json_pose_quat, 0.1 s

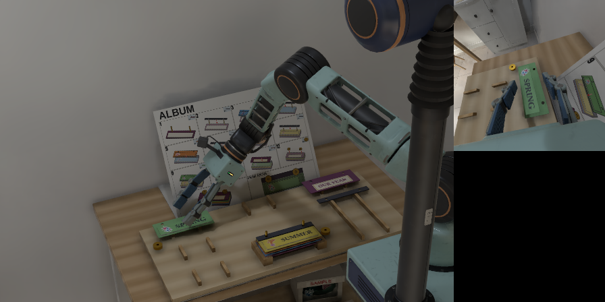R 577 359 75, -1 72 -69, 100 0 -1, 67. Base. Camera -927 765 1214, 80 -28 -53, -36 -93 -5
{"arm": {"position": [0.577, 0.359, 0.075], "rotation": [0.279, -0.650, -0.651, -0.275], "gripper": 0.067}, "base": [0.000, 0.000, 0.000]}

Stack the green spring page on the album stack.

{"arm": {"position": [0.576, 0.359, 0.070]}}
